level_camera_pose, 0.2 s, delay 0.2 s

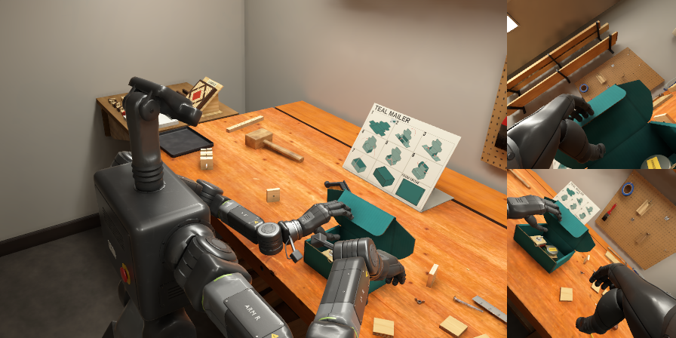R 273 732 818, 12 98 13, 67 -17 72, 69, tips 15 5 124, 21 88 125, 4 89 126, -13 89 121, -28 91 109. L 256 781 1131, 81 49 32, -46 87 -17, 59, tips 15 -12 125, 21 -84 124, 4 -87 126, -12 -86 122, -28 -90 109. Base. Camera 934, 0 46 89, 100 0 0
R568683454512598513567483572069t500500500i500500500m500500500r500500500l500500500 L564695533581549532454587483059t500500500i500500500m500500500r500500500l500500500 B500500500

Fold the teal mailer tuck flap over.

L568698535581550531453587482058t500503500i500499501m500508499r500501500l500503500
